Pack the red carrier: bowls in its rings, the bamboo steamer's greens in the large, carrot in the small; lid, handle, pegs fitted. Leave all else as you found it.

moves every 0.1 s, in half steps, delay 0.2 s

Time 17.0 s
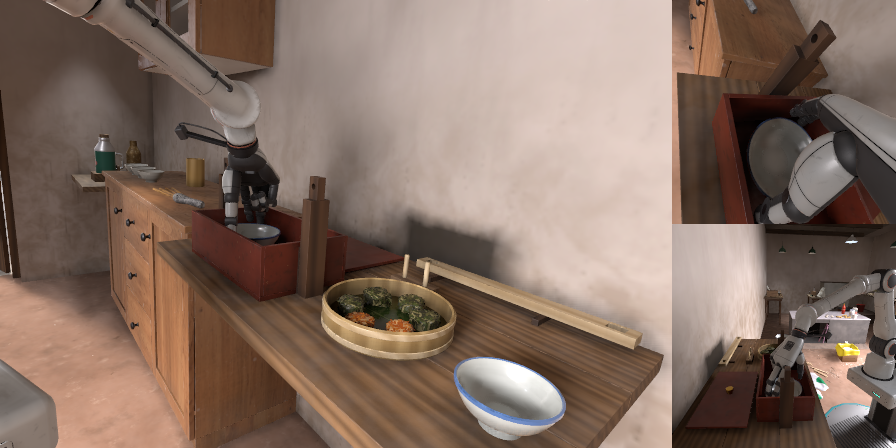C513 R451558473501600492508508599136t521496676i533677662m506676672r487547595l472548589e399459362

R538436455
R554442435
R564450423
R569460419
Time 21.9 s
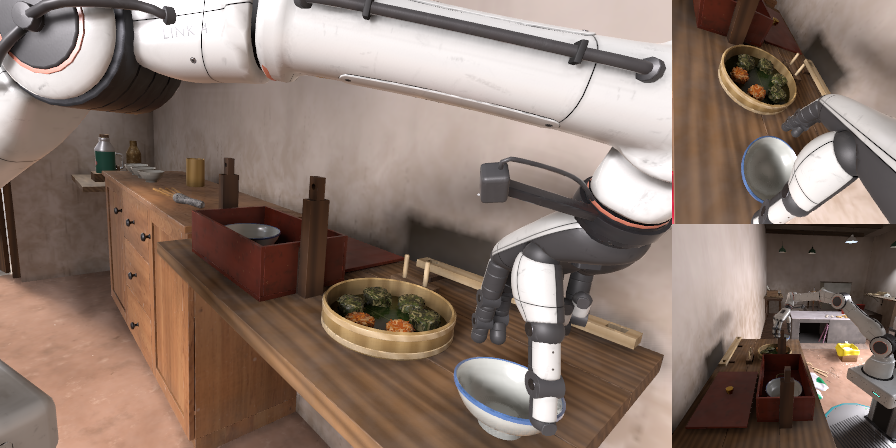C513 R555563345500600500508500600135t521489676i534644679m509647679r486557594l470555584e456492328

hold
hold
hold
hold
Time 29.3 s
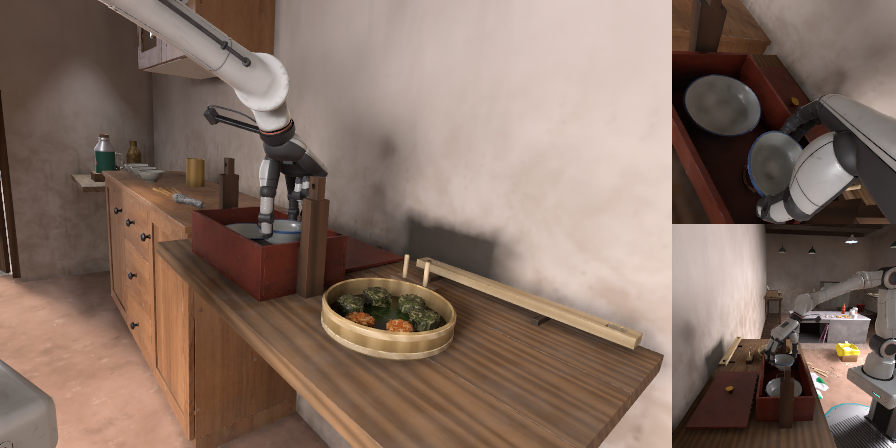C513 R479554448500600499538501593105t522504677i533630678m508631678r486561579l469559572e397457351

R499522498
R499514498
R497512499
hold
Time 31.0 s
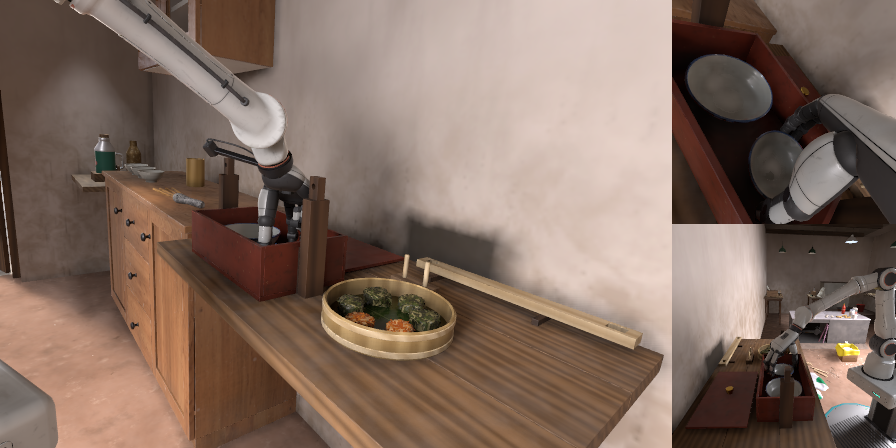C513 R479566448500600499538501593120t521495677i534637678m508637678r486560581l469558574e401458354

R499496498l501497505
R499486498r500500503l501498504
R500472500
R500458500r500500503l501500502
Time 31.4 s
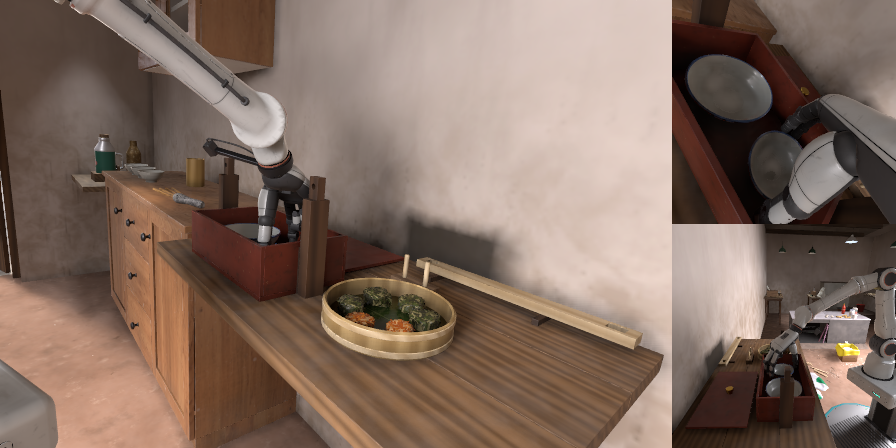C513 R479565448500600499538501593125t521493677i534640678m508640678r486558588l470554581e400457354

R499452498r500500503l501501502
R499458498r500500503
R500470500r500500503l500501502
R500484500r500499502
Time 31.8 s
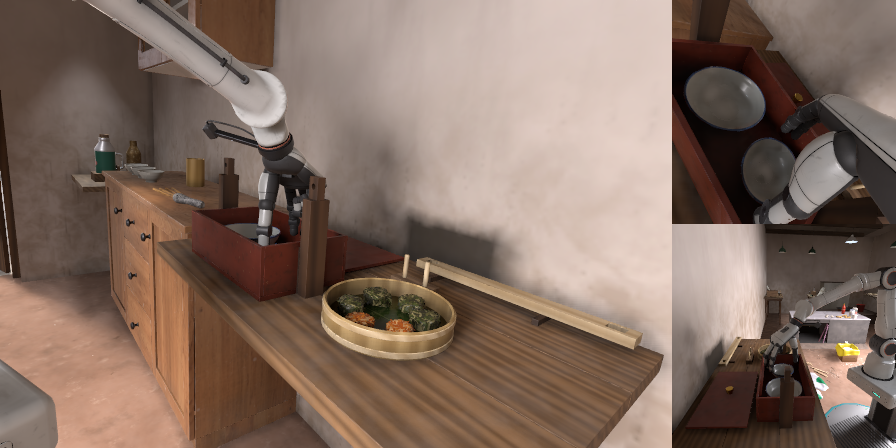C513 R479557448500600499538501593125t521493677i534640678m508640678r486558591l470555583e398457352

R499494498
hold
hold
hold
hold
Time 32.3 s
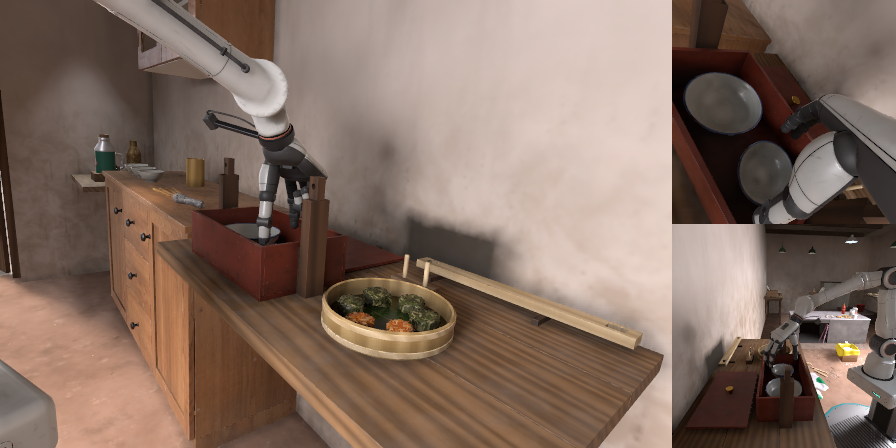C513 R479554448500600499538501593125t521493677i534640678m508640678r486557594l470555585e397457351

hold
R498500501
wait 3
R499466498t500506500i500494500m501494500
R501430497t500511500i500488500m501489500
R509404490t500512500i500488500m500488500
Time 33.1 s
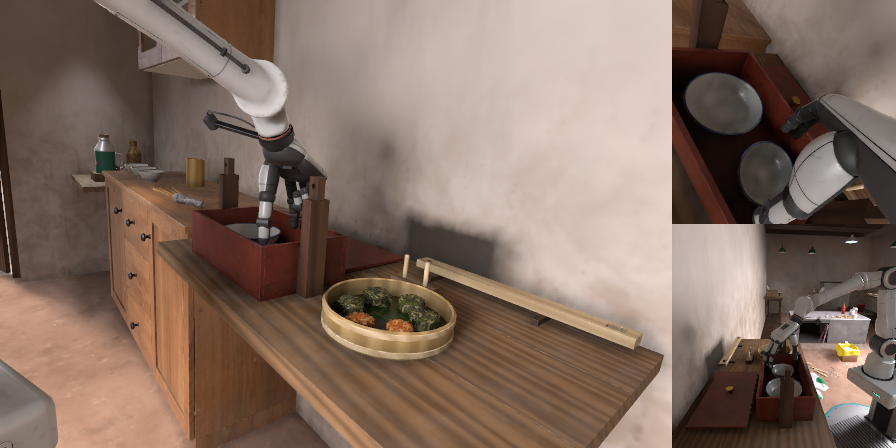C513 R479554448500600499538501593125t521493677i534640678m508640678r486557594l470555585e397457351

R518400480501498502500t500511500i500488500m500488500
R536414460t500511500i500488500m500488500
R555440439499498503500t500511500i500488500m500488500
R565482426499496503500t500510500i500488500m500488500
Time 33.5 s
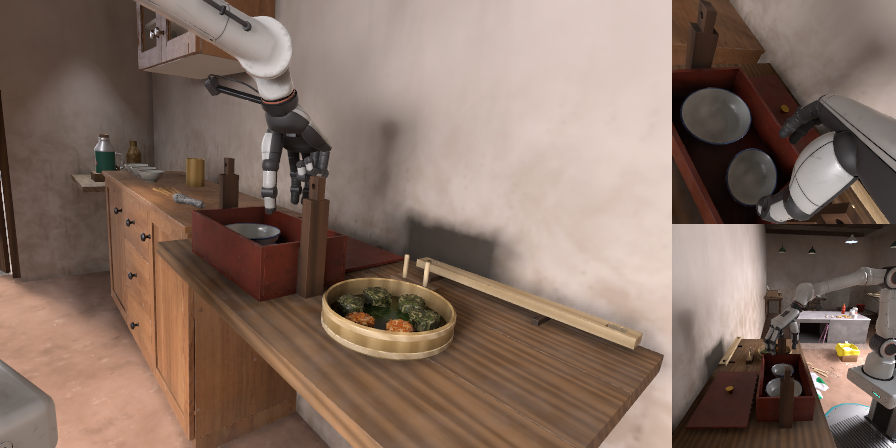C513 R480536446500600500537500593097t522507677i534625678m509626678r486557594l470555585e395456348

R569516420499494503500t500510500i500488500m500488500
R568542421497494503500t500510500i500488500m500488500
R561556426499494503500t500509500i500495500m500495500
R556566430499494503500t500509500i500496500m500495500
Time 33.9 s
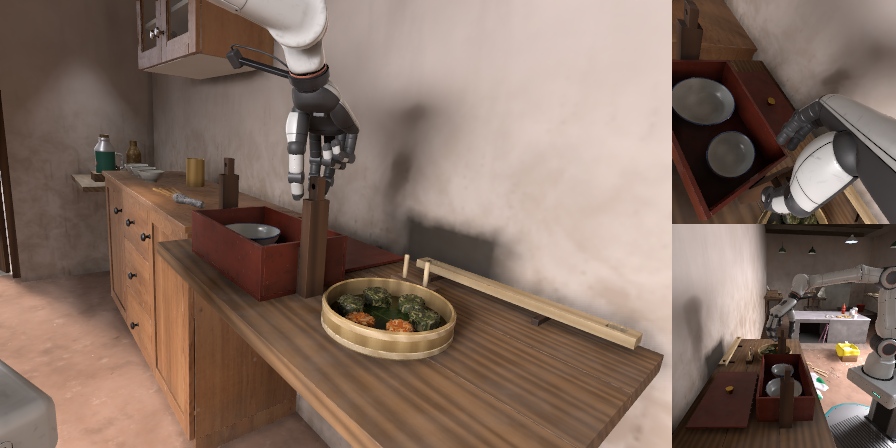C513 R495532429498600500534501594064t522522677i534607678m509608678r486557594l470555585e401457348

R550574432497494503500t500502499i499494499m500498499r500500499l500500499
R546582436497492503500t501511498i499489498m500493498r500500496l500501497
R540580445499492503500t502524494i499485497m499486496r500500496l501501496
R530572458t501522495i499488498r500500496l501501496
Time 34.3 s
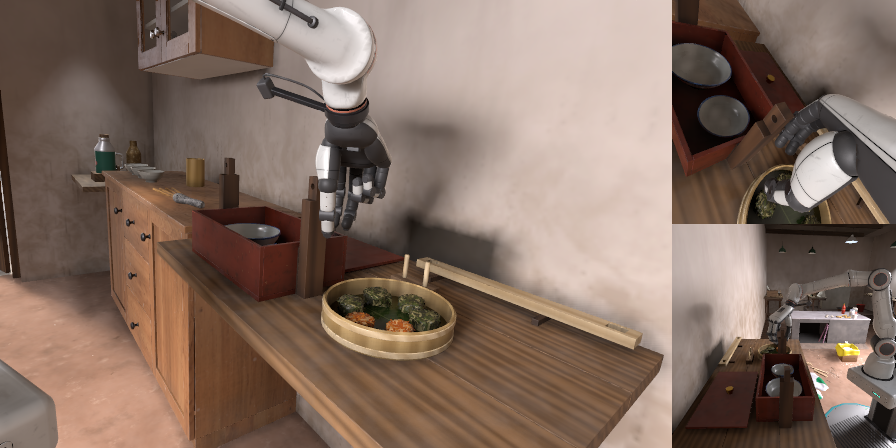C513 R506545416496600499529502596050t522531677i533602678m509602678r486557594l470555585e409459349

R519554471500498500500t499494502i501505501m500504502r500500503l500499503
R507528484t498482505i501512503m501511504r500500503l500499504
R502508495497498499500i501510502l500500503
Rr500500501l500500501
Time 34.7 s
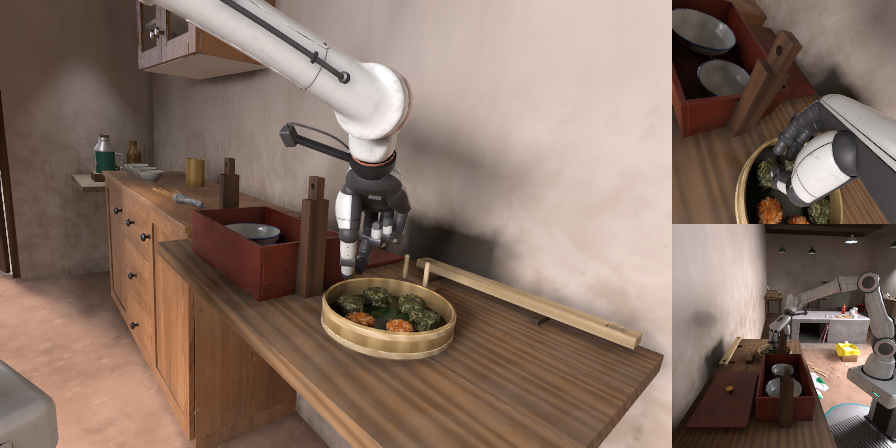C513 R513560407494600499525502597021t523549673i533590676m508591675r486557590l470556581e419462349

hold
hold
hold
hold
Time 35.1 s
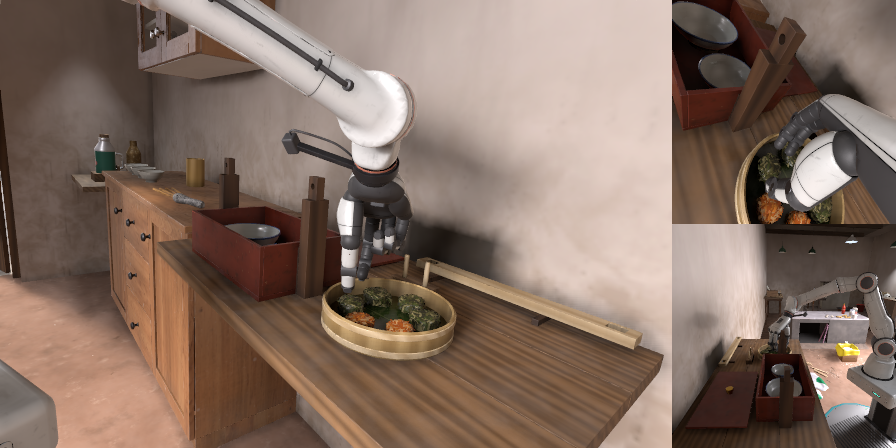C513 R514561406494600498524503597046t521533677i534600678m509600678r486557593l469555585e420463349

R498496501
hold
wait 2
R497516499502500499500
R497534499
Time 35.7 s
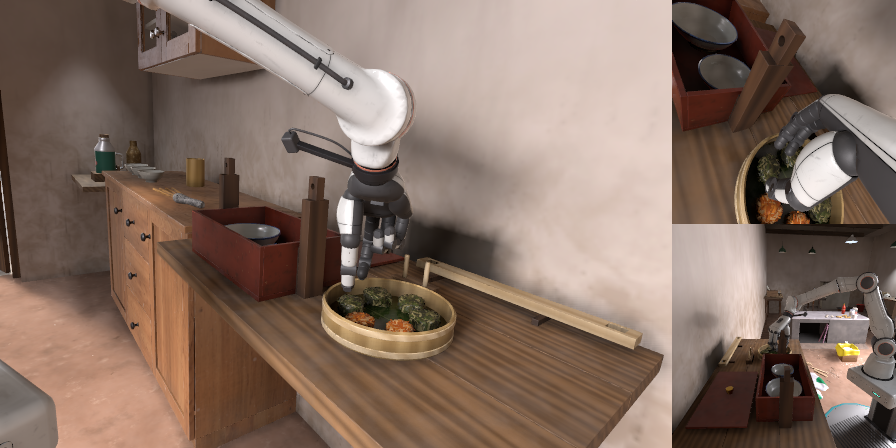C513 R514561406494600498525503597046t521533677i534600678m509600678r486557593l469555585e420463349

R497542499
R499540498
R497538499
R497534499502502499500
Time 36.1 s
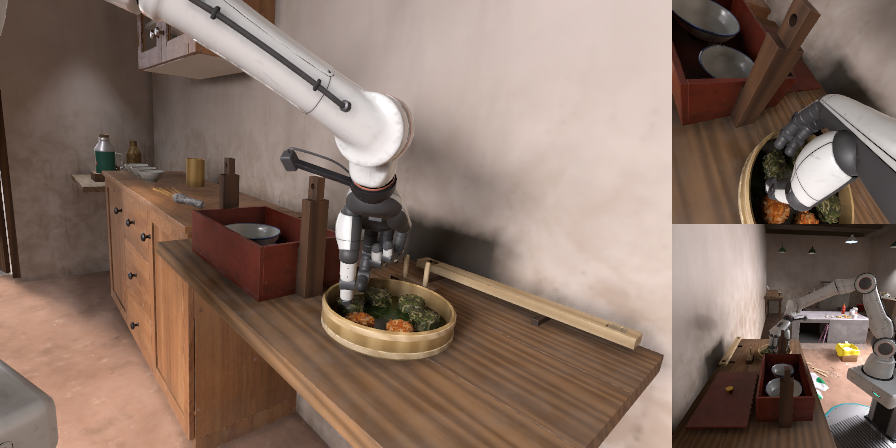C513 R514568406494600499525502597046t521533677i534600678m509601678r486557593l469555585e421463349

R497516499
hold
hold
R499502498t500505500i500497500m500498500
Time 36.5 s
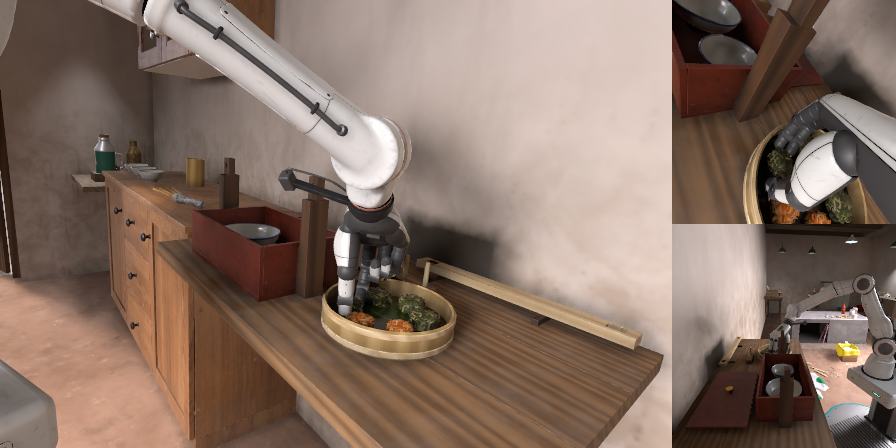C513 R514574406495600500525501597046t521533677i534600678m509600678r486557593l469555585e424464350

Rt500510500i500492500m500492500
Rt500514500i500488500m500488500
Rt500512500i500488500m500489500
Rt500505499i500494499m500489500
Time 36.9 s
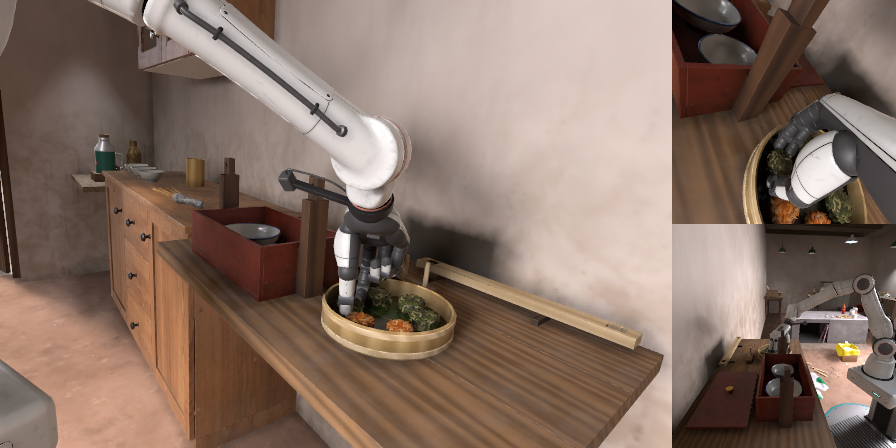C513 R514574406495600500525501597035t521539677i534595678m509596678r486557593l469555585e424464350

Rt500506499i500494499m500495500
Rm500495500
Rt501503499i500499500m499500499r500501499l501500499
Rt501503499i499500500m499499499r500501498l501500498
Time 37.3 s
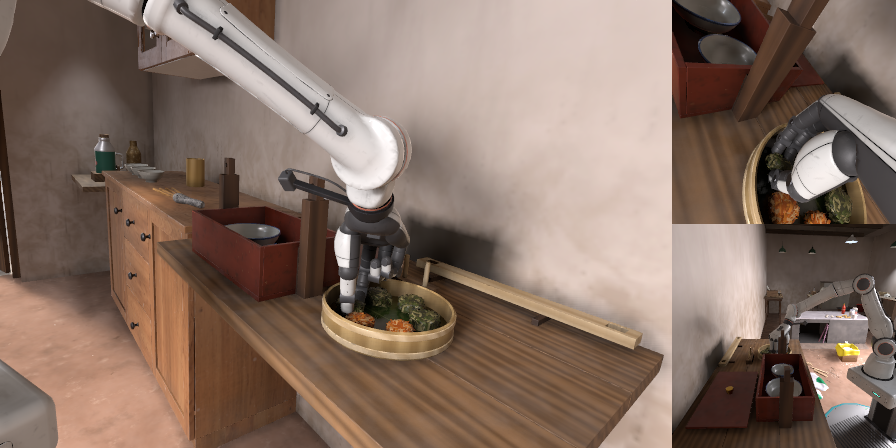C513 R514574406495600500525501597018t521546677i534586678m509586678r486557593l469555585e424464350

R497492497i499499500
R497480499r499500498l500501498
R498466501m500498500
R498458501
R499460498
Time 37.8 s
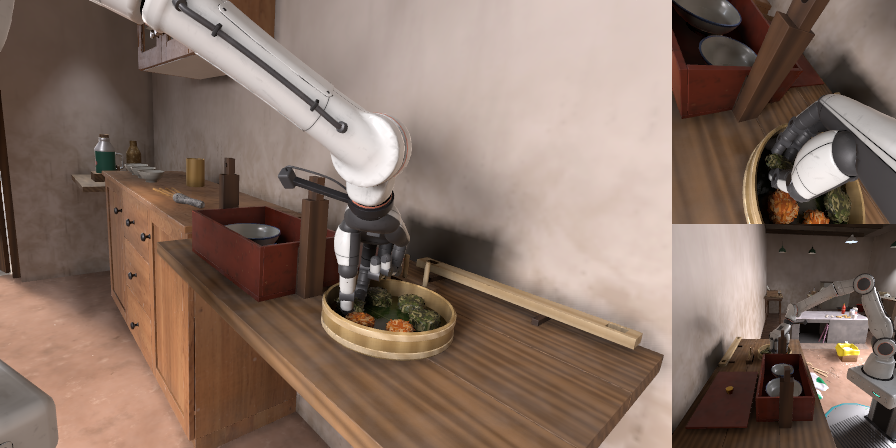C513 R514572406495600500525502597017t521547677i533585678m509586678r486557591l470556583e423464350

R497472499
R498484501
hold
hold
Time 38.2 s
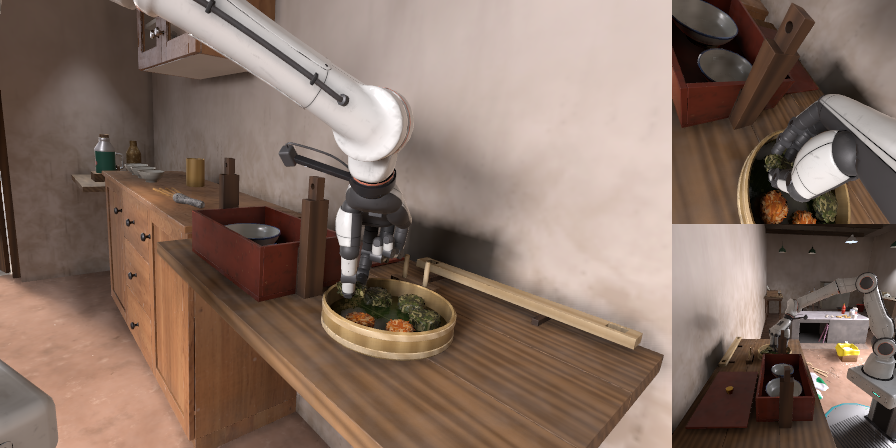C513 R514565406495600500525501597017t521547677i533585678m509586678r486557590l470556582e420463349

hold
R502482525
R505464554
R507452577
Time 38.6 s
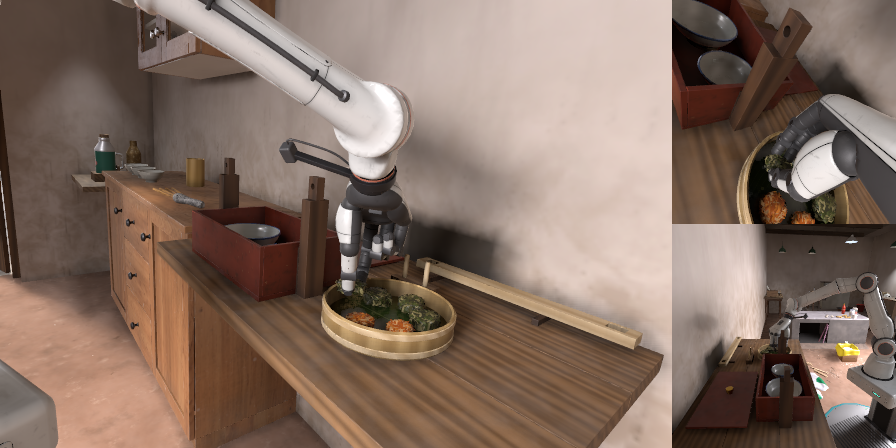C513 R514564406495600500525502597017t521547677i533585678m509586678r486557590l470556582e420463349

R506448586500502500500
R502444592502504499500
R495444590501506497500
R484446590501508497500
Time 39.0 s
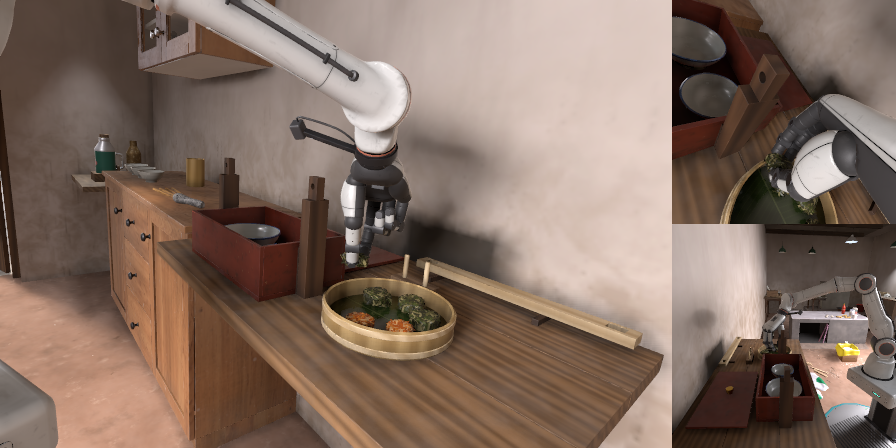C513 R515555421494600499526502597016t521547677i533585678m509586678r486557590l470556582e422464354

R471450589501508497500
R454458585503510497500
R441468580503514497500
R430482571502516499500
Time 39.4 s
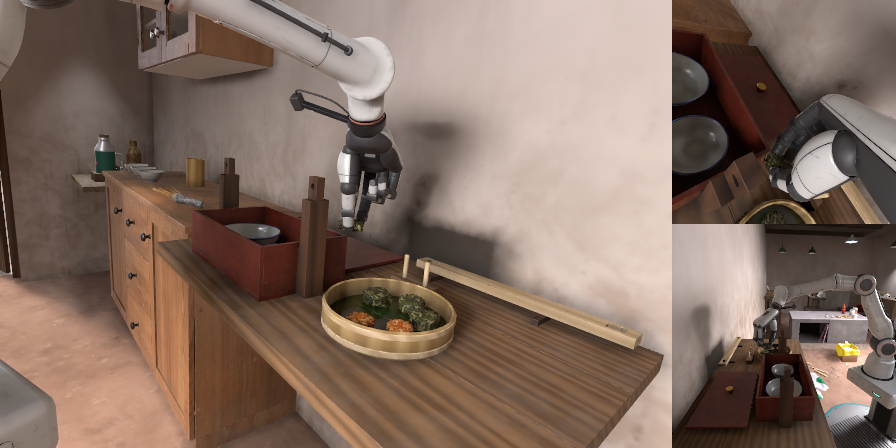C513 R512544441495600499531503595016t522547677i533585678m509586678r486557590l470556582e421465360

R418494565501516497500
R413506557501518497500
R406514551503520497500
R408526545503522497500
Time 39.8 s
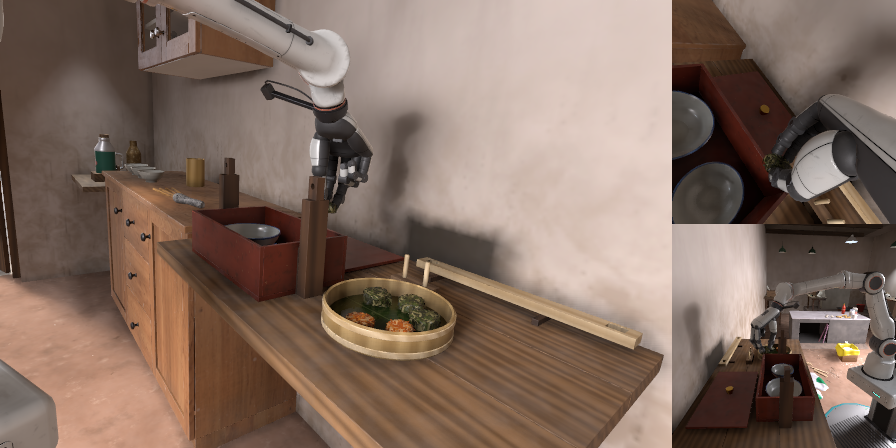C513 R498540458496600499542502591016t522548676i533585678m509586678r486557590l470556582e412462361

R407534542501522497500
R409540536502522499500
R413542535502522499500
R418546531499524498500
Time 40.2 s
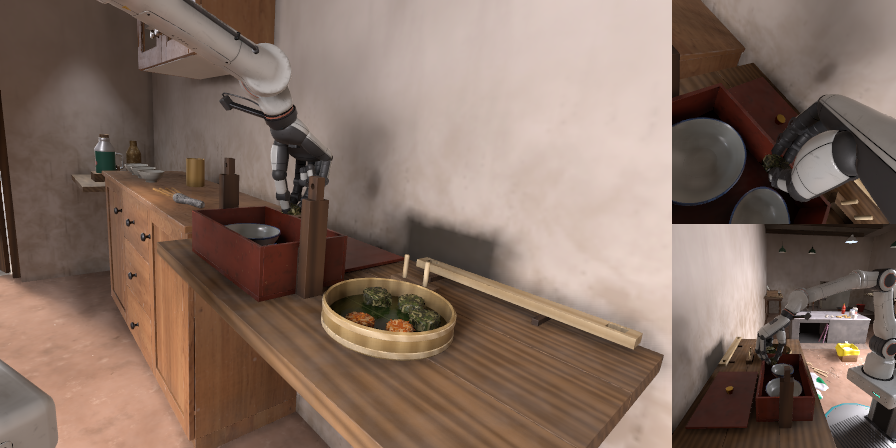C513 R478546468498600500556501583016t522548676i533585678m509585678r486557590l470556582e401459360

R421552529499524498500
R436558523502520499500
R457560515502514499500
R475556508
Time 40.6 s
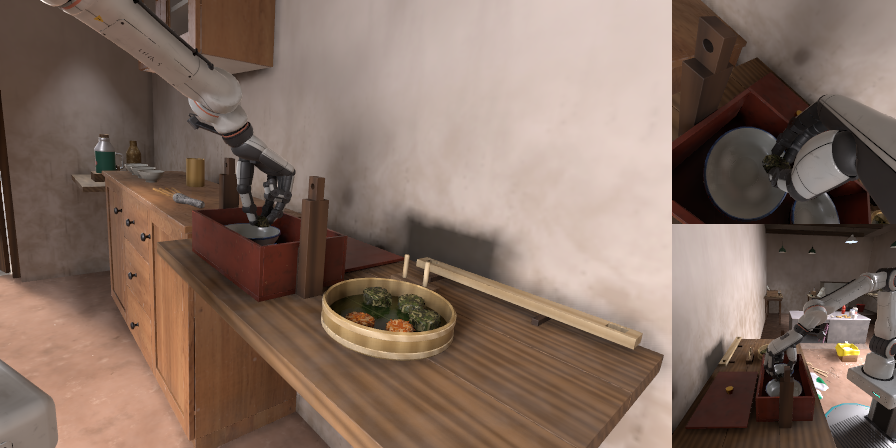C513 R460556476500600500570500571016t522548676i533585678m509585678r486557590l470556582e396458361

R492544501501502502500
R499526498
hold
hold
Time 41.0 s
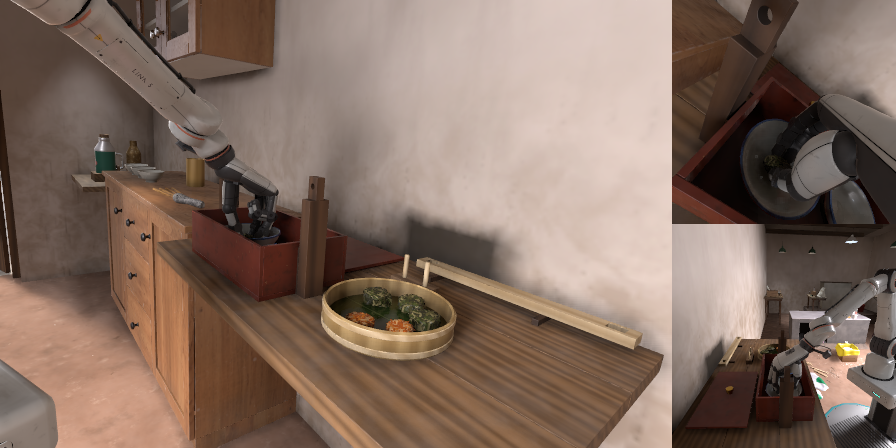C513 R454568478501600501574499567016t522548676i533585678m509585678r486557590l470556582e396460366

hold
hold
R501498497
R502498495
hold
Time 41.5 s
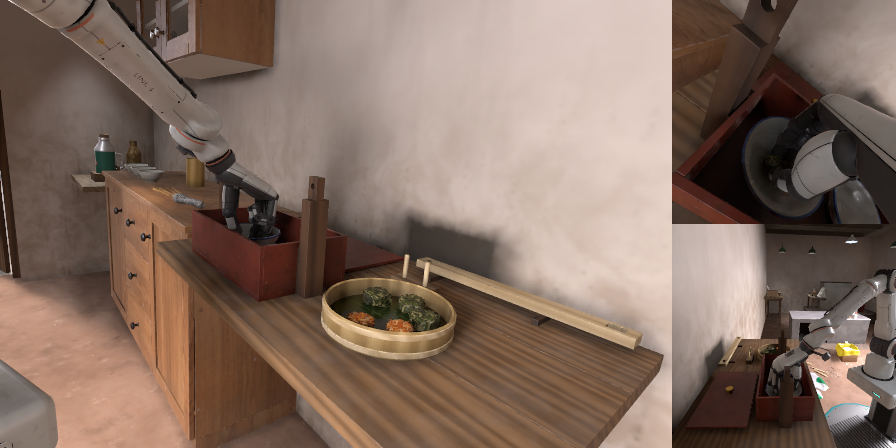C513 R454570478500600501575499567016t522548676i533585678m509585678r486557590l470556582e396460366

hold
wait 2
Rt500498500i500503500m500502500r500500501l501499501
Rt500494500i500507500m500506500r500500503l500499502
Rt500492500i500508500m500507500
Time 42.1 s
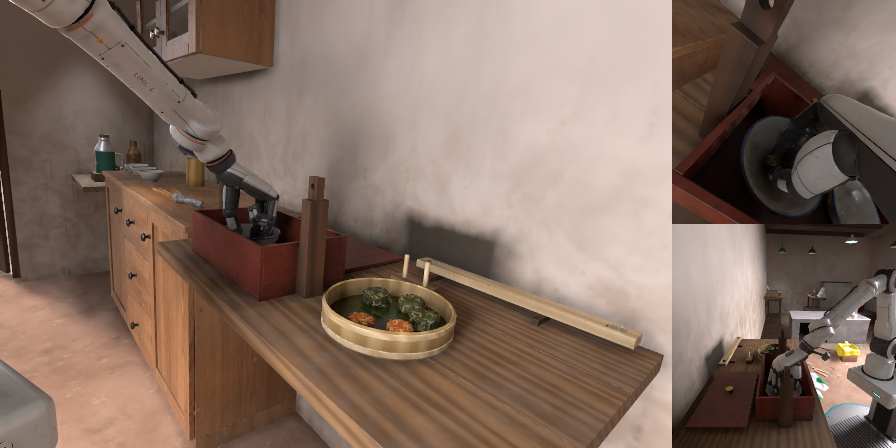C513 R454570478500600501575499567016t522548676i533585678m509586678r486557590l470556582e396460366

Rr500500502l500500502
Rl501500501
hold
hold
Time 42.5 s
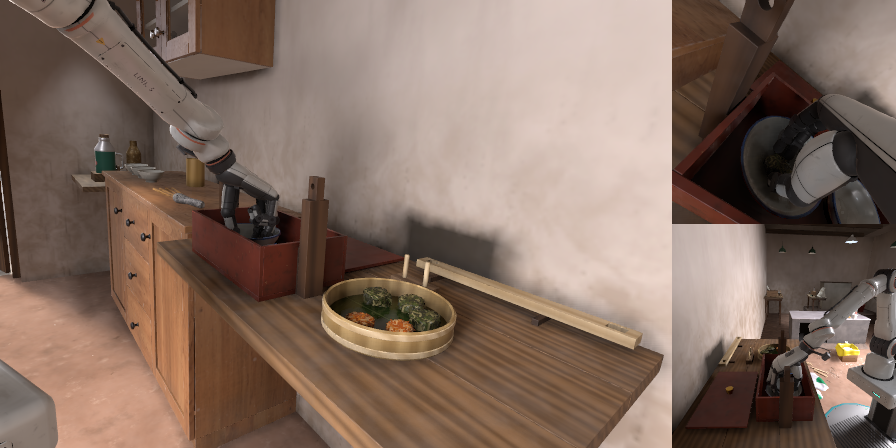C513 R454570478500600501575499567032t521540676i533593678m509593678r486557594l469555585e396460366

R499490498
R499466498
R506440498500502500500
R514422492500504500500
R528420484501506502500
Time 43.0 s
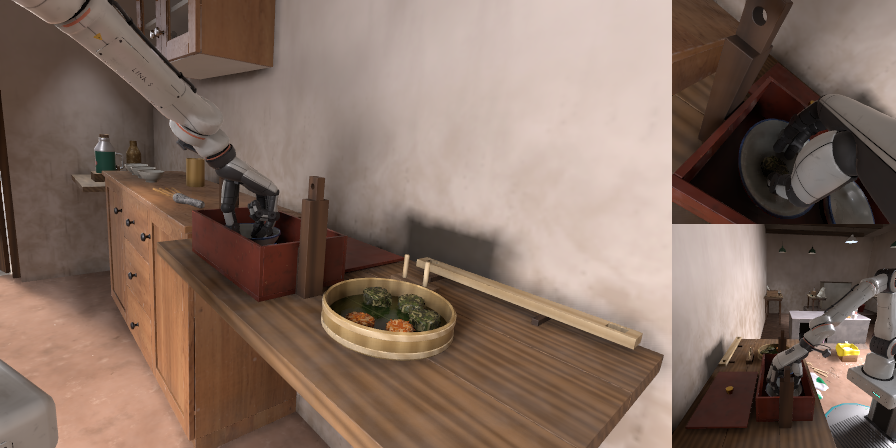C513 R454565478500600501575499567032t521539676i533593678m509593678r486557594l470555585e396459365

R552428475503506503500
R575444468504506505500
R590460462504508505500
R596472459503508503500
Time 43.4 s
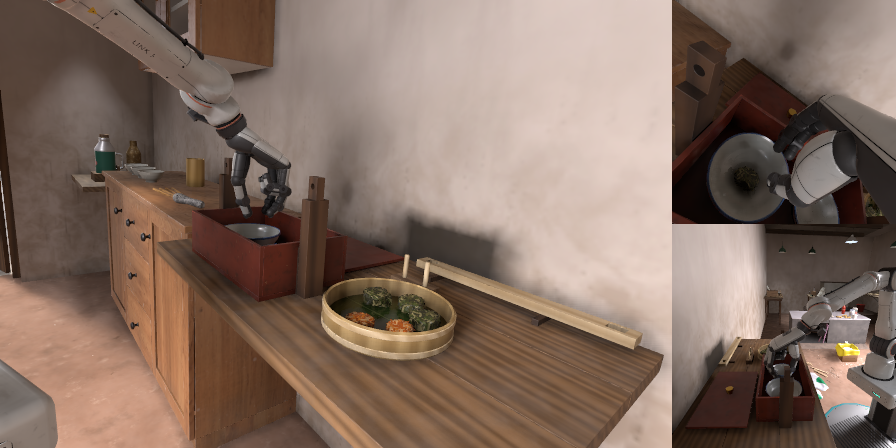C513 R462549474499600503577499563032t521539676i533593678m509593678r486557594l470555585e394458359

R593482458503508503500
R595486458503508503500
R592490456503506501500
R594494454503506501500
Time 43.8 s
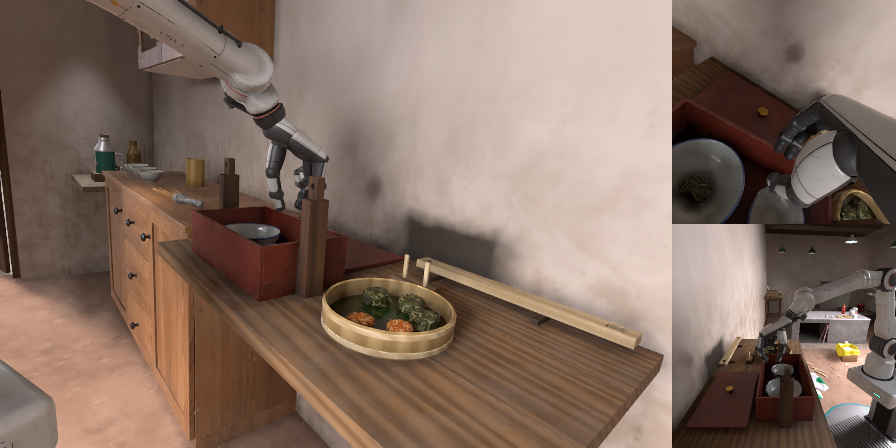C513 R483544466495600506581501559032t521539676i533593678m509593678r486557594l470555585e399458359

R595498451504508500500
R591502446
R584504440502506499500
R579510434502506499500
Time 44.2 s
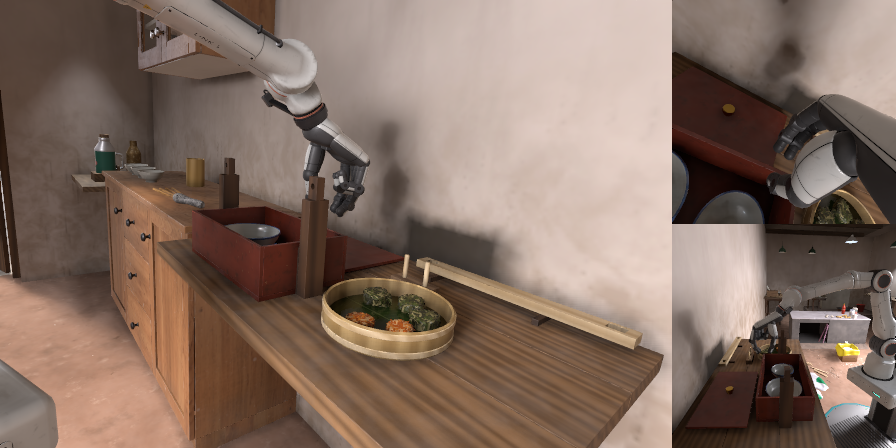C513 R503543456493599509583501555032t521539676i533593678m509593678r486557594l470555585e406460360

R568518428503504501500
R559526420
R544532416502504499500
R527540412
